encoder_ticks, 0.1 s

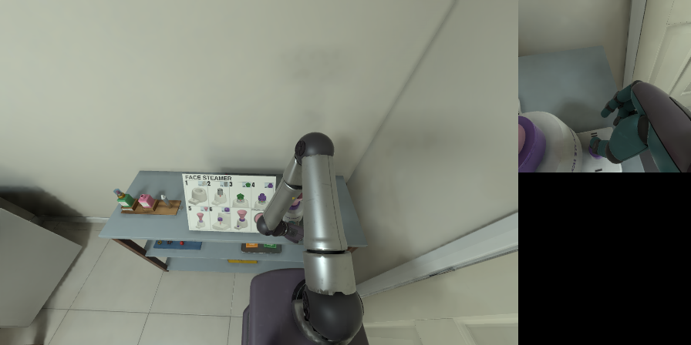R joints -1 65 24 122 88 -70 60, 389 -33 66, 55 -26 -79, -49 -87 -5, 20, tips 15 23 124, 16 72 126, 6 43 74, -10 40 66, -22 39 60. Torso joints 789. Base. Head 0 49. Camera 20 154 873, 66 0 -75, 0 -100 0
2037,2790,2321,3438,3054,1253,2734,20,15,23,124,16,72,126,6,43,74,-10,40,66,-22,39,60,789,0,0,2048,2048,2601

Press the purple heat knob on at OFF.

2029,2821,2310,3420,3040,1255,2749,20,15,23,124,16,71,126,6,44,73,-10,40,65,-21,39,59,789,0,0,2048,2047,2602
